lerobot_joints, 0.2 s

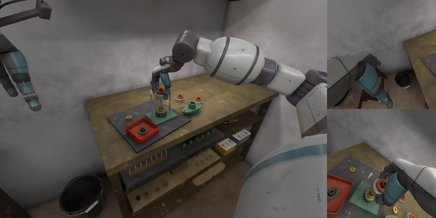R joints -5 84 57 119 68 -76 41, 624 -555 153, 2 -1 -100, 96 -28 2, 50, tips 22 20 153, 34 93 154, 9 90 154. L joints 141 20 -80 103 70 -96 81, 722 -109 282, 0 0 -100, -100 0 0, 119, tips 22 14 152, 30 -130 154, 6 -130 154. Torso joints 278. Camera 234 -71 449, 52 -67 -53, -79 -61 0
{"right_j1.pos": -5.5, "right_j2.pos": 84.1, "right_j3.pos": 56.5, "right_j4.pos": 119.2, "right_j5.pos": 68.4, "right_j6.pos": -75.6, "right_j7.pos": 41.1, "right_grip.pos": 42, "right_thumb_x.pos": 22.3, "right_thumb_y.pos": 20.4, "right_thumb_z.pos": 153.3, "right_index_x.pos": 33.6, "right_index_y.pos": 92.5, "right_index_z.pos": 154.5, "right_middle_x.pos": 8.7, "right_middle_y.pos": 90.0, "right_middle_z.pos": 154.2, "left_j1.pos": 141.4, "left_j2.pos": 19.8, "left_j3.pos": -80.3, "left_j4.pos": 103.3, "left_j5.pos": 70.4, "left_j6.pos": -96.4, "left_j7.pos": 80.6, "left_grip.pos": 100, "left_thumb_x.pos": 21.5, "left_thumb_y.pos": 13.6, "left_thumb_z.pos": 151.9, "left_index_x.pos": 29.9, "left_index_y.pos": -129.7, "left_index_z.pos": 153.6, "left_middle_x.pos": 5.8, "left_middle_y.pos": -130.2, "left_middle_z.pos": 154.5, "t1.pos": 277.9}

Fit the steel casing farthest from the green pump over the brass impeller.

{"right_j1.pos": -5.7, "right_j2.pos": 83.7, "right_j3.pos": 56.2, "right_j4.pos": 119.5, "right_j5.pos": 68.0, "right_j6.pos": -75.3, "right_j7.pos": 41.2, "right_grip.pos": 30, "right_thumb_x.pos": 25.7, "right_thumb_y.pos": 58.5, "right_thumb_z.pos": 143.2, "right_index_x.pos": 30.6, "right_index_y.pos": 70.4, "right_index_z.pos": 149.4, "right_middle_x.pos": 8.1, "right_middle_y.pos": 71.5, "right_middle_z.pos": 147.8, "left_j1.pos": 141.4, "left_j2.pos": 19.9, "left_j3.pos": -80.3, "left_j4.pos": 103.3, "left_j5.pos": 70.4, "left_j6.pos": -96.4, "left_j7.pos": 80.6, "left_grip.pos": 100, "left_thumb_x.pos": 21.5, "left_thumb_y.pos": 13.6, "left_thumb_z.pos": 151.9, "left_index_x.pos": 29.9, "left_index_y.pos": -129.7, "left_index_z.pos": 153.6, "left_middle_x.pos": 5.8, "left_middle_y.pos": -130.2, "left_middle_z.pos": 154.5, "t1.pos": 278.0}
